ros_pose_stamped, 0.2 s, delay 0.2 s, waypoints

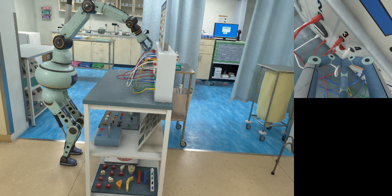R 690 -84 1118, 59 13 -79, 30 -95 6, 0, tips 0 -11 132, 4 1 130, -6 7 134. Base. Camera 667 -1878 1336, 2 94 -33, 100 1 7
pose: {position: {x: 0.6899, y: -0.0837, z: 1.1184}, orientation: {x: -0.935, y: -0.153, z: -0.321, w: 0.018}}
gripper: {position: 0.0003}
thumb: {thumb_x: 0.0000, thumb_y: -0.0109, thumb_z: 0.1325}
index: {index_x: 0.0040, index_y: 0.0012, index_z: 0.1299}
middle: {middle_x: -0.0058, middle_y: 0.0073, middle_z: 0.1339}
base: {forward: 0.0000, left: 0.0000, turn_left: 0.000}

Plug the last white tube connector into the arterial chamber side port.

pose: {position: {x: 0.6956, y: -0.0846, z: 1.1185}, orientation: {x: -0.934, y: -0.154, z: -0.323, w: 0.018}}
gripper: {position: 0.0000}
thumb: {thumb_x: 0.0000, thumb_y: -0.0013, thumb_z: 0.1261}
index: {index_x: -0.0057, index_y: -0.0030, index_z: 0.1224}
middle: {middle_x: 0.0064, middle_y: -0.0039, middle_z: 0.1216}
base: {forward: 0.0000, left: -0.0004, turn_left: 0.000}
